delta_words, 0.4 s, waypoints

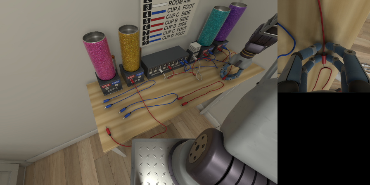R 557 479 470, 1 100 0, 67 0 -74, 9, tips 18 -13 146, 18 12 146, -18 12 146, -18 -13 146. Base. Head 0 55. Camera 494, 0 82 58, 100 0 0

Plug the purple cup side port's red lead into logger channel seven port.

R down 4 tipaway 0 close 9t500518491i500474486m500473486r500527486
